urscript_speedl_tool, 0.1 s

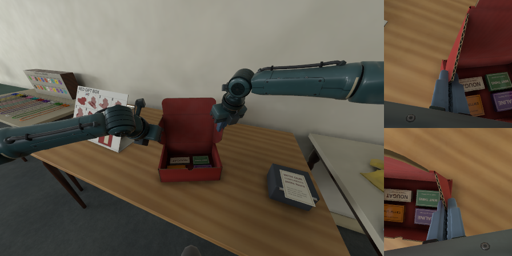R 114 276 442, -10 92 37, 94 -3 33, 2. L -139 302 418, 17 71 68, 96 2 -27, 2. Base. Camera 1245, 0 53 85, 100 0 0

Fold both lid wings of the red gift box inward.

speedl(in_tool([-0.044, -0.050, 0.006, -0.33, 0.40, 0.99]), a=5) # right
rq_move(255) # right
speedl(in_tool([-0.026, 0.068, -0.005, 0.64, 0.30, -0.80]), a=5) # left
rq_move(255) # left
set_base([0.000, 0.000, 0.00])
